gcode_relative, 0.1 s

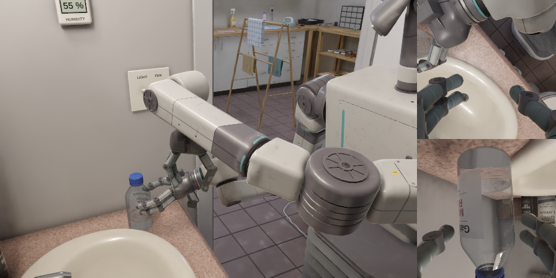R 565 -366 95, 88 -32 -35, 35 94 0, 79, tips 0 -48 146, 12 49 147, -12 49 147. L 481 -217 208, 0 0 -100, -71 71 0, 56, tips 0 37 146, 12 -36 147, -12 -36 147. Camera 732 448 649, -37 -83 -41, -91 41 0

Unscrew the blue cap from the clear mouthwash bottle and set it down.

T1 G91 G1 X3.3 Y-0.9 Z-1.1 A0.0 B0.0 C0.0 S70.9
T1 M100 (index) 0.0 1.9 0.0
T1 M100 (middle) 0.0 1.9 0.0
T2 G91 G1 X0.0 Y0.0 Z0.0 A0.0 B0.0 C0.0 S56.1
